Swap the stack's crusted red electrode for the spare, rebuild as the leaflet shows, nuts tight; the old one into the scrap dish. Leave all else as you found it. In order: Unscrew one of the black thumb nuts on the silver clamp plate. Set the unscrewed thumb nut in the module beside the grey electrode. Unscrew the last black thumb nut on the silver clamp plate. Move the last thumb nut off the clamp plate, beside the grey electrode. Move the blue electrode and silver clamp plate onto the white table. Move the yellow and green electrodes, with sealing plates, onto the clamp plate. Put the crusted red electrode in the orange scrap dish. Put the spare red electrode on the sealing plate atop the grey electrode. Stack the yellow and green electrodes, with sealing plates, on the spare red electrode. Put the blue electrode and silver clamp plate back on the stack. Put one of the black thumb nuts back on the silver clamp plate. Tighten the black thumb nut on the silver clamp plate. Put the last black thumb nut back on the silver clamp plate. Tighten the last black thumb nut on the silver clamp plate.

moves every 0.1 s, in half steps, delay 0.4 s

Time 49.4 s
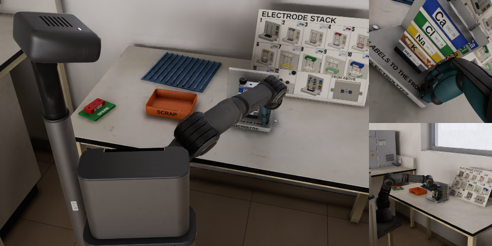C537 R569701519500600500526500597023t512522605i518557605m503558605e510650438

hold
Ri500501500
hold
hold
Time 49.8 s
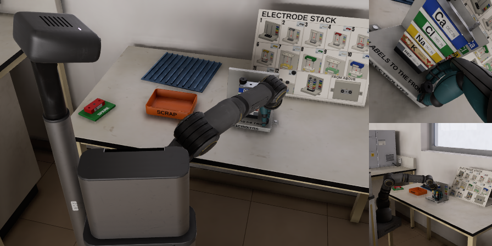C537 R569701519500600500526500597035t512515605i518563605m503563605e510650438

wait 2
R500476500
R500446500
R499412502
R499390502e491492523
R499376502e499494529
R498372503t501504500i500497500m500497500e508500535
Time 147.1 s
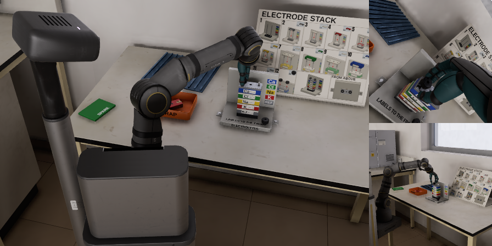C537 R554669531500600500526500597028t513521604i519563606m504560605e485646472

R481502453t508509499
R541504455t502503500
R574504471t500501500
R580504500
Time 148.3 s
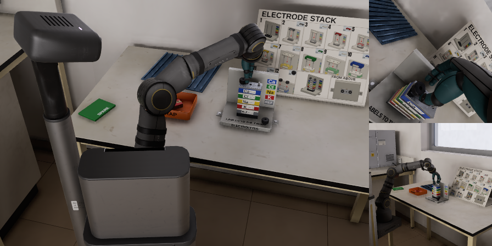C537 R550670536501600500527500596032t504513604i517557605m503557605e481644469

R577504505t499500500m499493499
R552504534i499496499m499490498
R482504553i499493499m499497499
R428502545i500498500m499500500
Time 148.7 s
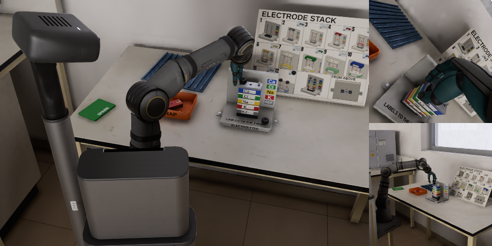C537 R548669531501600501525499597029t514521605i518559605m505567607e481643466

R418496499t501500500e454470429
R441498466t512504500e479470400
R504502452t509506500
R556504458t502502500
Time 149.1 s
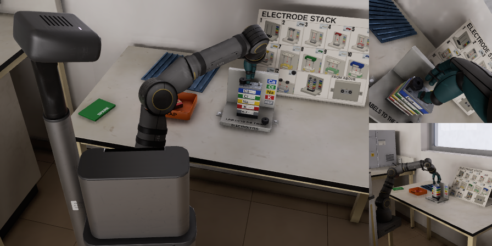C537 R554670536501600499527500596026t507518604i518558605m503557605e483645472

R578504476
R569506495m498495499
R535504512t499500500m499490497
R491502523i498492499m500497499
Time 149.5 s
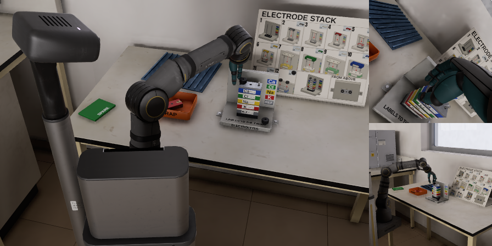C537 R545670532500600501525499597026t514520604i518558605m505561606e481642462

R471500521
R475500512i500499500m500501501
R488500504
Ri500501500
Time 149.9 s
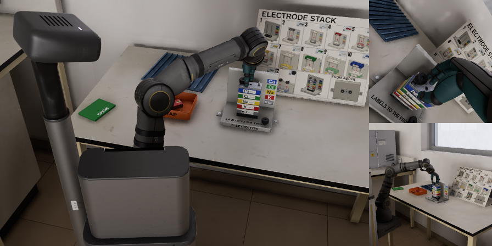C537 R554670532500600500526500597025t513520605i518559606m504557605e484645470

Rt500504500i500496500m500496500
Rt500505500i500494500m500494500
Rt500505500
Rt500502499i500498499m500499499
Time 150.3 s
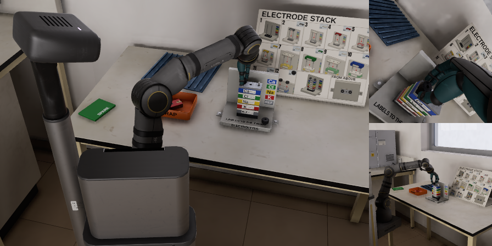C537 R550670534500600500526500596025t513521605i518557605m503558605e482644468

Rt501512496i500492497m500496498
Rt502522492i499486495m500493497
Rt503527489i499483493m500490496
Rt502525490
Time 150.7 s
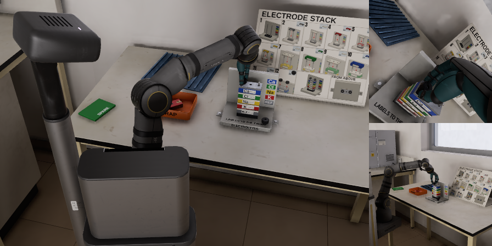C537 R550670534500600500526500596018t513524604i518554605m503555605e482644468

Rt502525490i499483494
hold
Ri499484494
hold
R502500501500504500500
R502498501500518500500
R502498501500532500500e479496492
R502498501500542500500
R502500501500546500500
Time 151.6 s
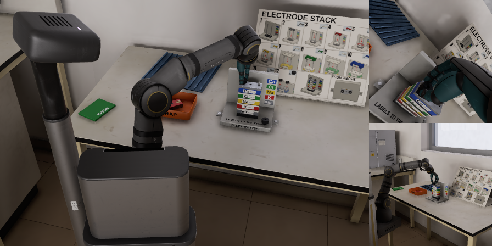C537 R550670534500600500527500596016t513525604i519553605m503554605e482644468

R502500501500546500500t506526490
R503500499500542500500
R503498499500534500500
R504498498500524500500m501489496
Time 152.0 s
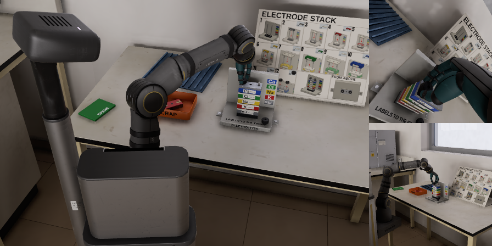C537 R550670534500600500547500588016t509525604i519552605m503555605e478643467

R505498496500518500500
R505500496498516499500
R505500496498516499500
R505498496500516500500t508525490i498487495m500487495
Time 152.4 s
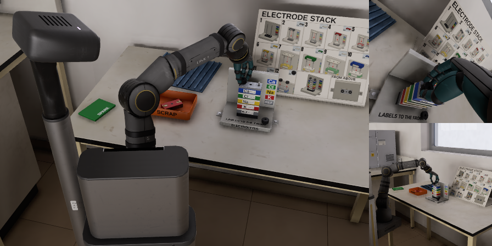C537 R550670534500600500565500576015t511526604i519550605m503556605e473644469

R503500499500498500500
R503500499500494500500
hold
hold
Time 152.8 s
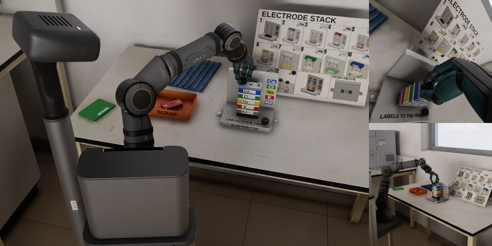C537 R550670534500600500572500570015t510526604i519550604m503556606e471645471

hold
R502500501500500500500t509525490i498488495
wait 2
Rt502520491m501487494
Rt495513494i500487495m501489496
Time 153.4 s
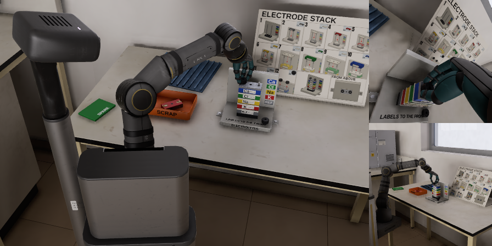C537 R550670534500600501569499572015t510525604i518550605m503556606e472645470

Rt495507497
hold
R501498491t495501498i500494497m501494497
Rt494487503i501506501m501502500
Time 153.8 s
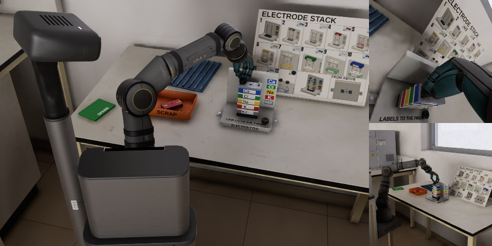C537 R550671536500600501569499572000t520543599i516546604m503553605e472645470

R501498488t493474504i501517502m500509500
Rt493471505i501518502m501510500
Rt491468505m501509500
Rt491476502i500505500m501504500
Rt497494501m500501500
Rt500503500i500499500
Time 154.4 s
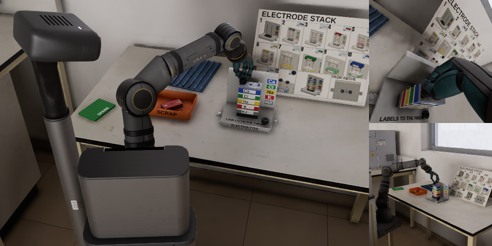C537 R549670535500600501569499572008t520536599i517556605m503558605e472644470

Rt502507500
Rm500499500
Rt501503501i500499500
Rt500502501
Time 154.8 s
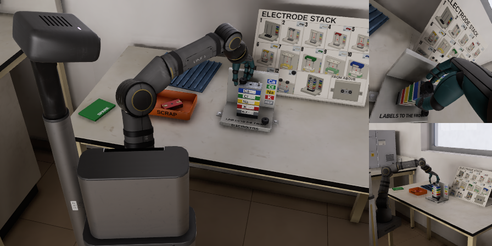C537 R550670534500600501569499572042t511509604i517564606m504564605e472644469

hold
hold
hold
R504478498
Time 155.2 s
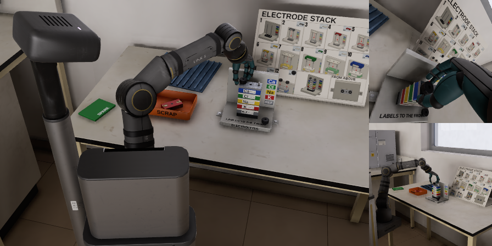C537 R550670534500600501569499572035t513515604i517563606m504563605e472644469

R511458495t500498500i500502500m500502501
R523456484499488502500
R536470476499476502500m500502500
R546484466500464500500
R551492462501458498500
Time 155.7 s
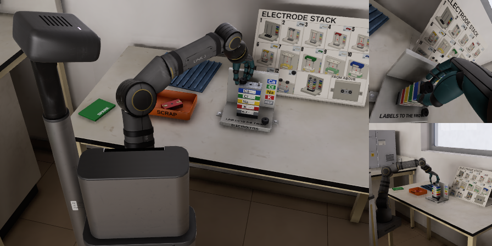C537 R550668534500600501569499572034t513516605i517563606m504563605e473644470

R553496459501456498500
R553502462500456500500
R552508463500458500500
R551522465500464500500
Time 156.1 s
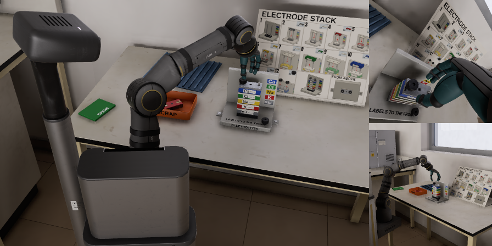C537 R556663529500600500557500582038t513514605i517565606m504565605e482644469

R535556473500476500500
R520594485
R505618496
R501620498e477494498
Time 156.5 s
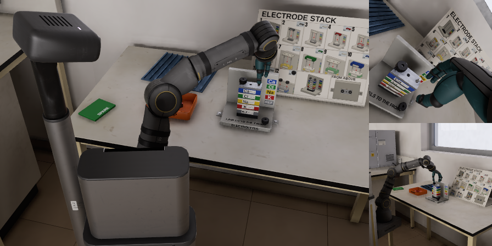C537 R566664522500600500533500594038t513514605i517565606m504565605e493647472

R500600500
R500574500
R500542500
hold
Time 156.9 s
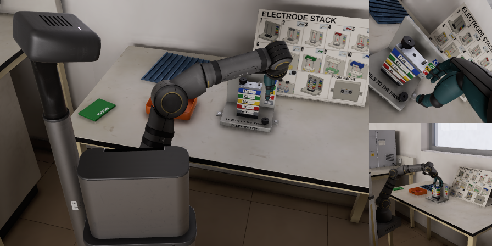C537 R569680519500600500526500597038t513514605i517565606m504565605e491647471

R500504500
hold
hold
R501512503
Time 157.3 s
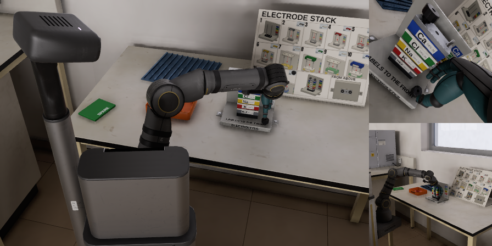C537 R569693519500600500526500597038t513514605i517565606m504565605e490647471

R502524504
R502530504
R502528501
R499526502
R499524502
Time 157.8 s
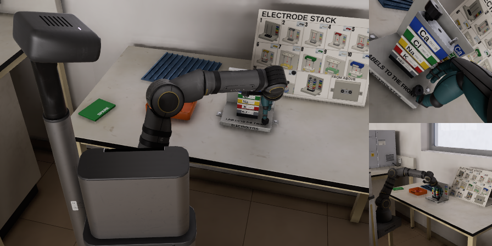C537 R569694519500600500526500597038t513514605i517565606m504565605e490647472

R500516500
R500508500
hold
Rt500503500i500496500m500497500
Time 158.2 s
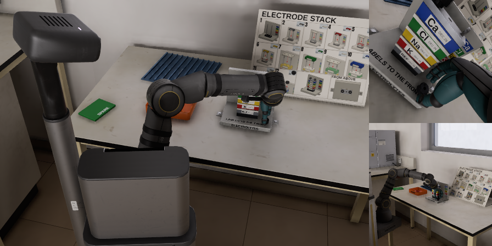C537 R570699520500600500526500597038t513514605i517565606m504565605e491647472

Rt500506500i500494500m500495500
Ri500494500
Rt500505500i500493500m500495500
Rt500505500i500493500m500495500
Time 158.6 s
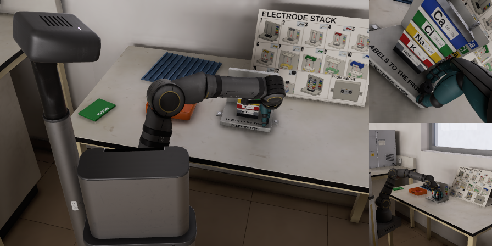C537 R570701520500600500526500597037t513514605i517564606m504564605e491647472

Rt500505500i500493500m500495500
Rt500505500i500493500m500495500
Rt500500499i500498499m500495500
Rm500497500
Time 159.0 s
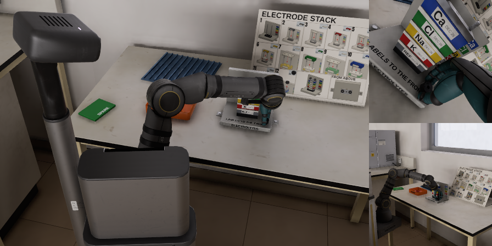C537 R570701520500600500526500597024t513521605i517556606m504558605e491647472

Rt501508498i500494498m500499499
Rt501514497i500491498m500499499
Rt502518496i500489497m500497498
Rt501516496
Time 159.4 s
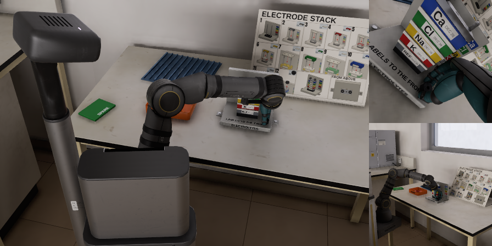C537 R570701520500600500526500597020t512520605i518553606m504554606e491647472

Ri499489496
Rm500495498
Rt502514496
hold
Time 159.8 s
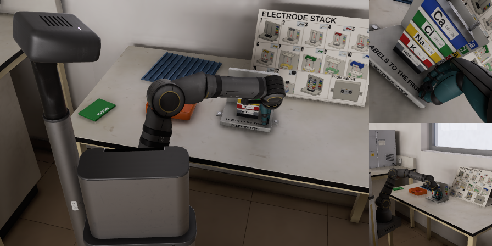C537 R570701520500600500526500597017t513523604i519552606m503555605e491647472

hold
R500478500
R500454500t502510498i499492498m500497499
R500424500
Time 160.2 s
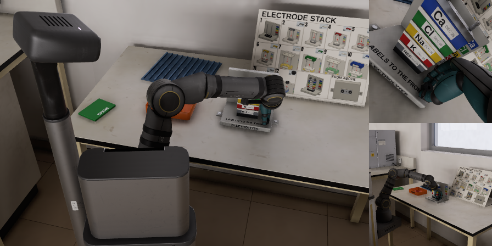C537 R570701520500600500526500597017t512523604i518552606m503554605e491647472

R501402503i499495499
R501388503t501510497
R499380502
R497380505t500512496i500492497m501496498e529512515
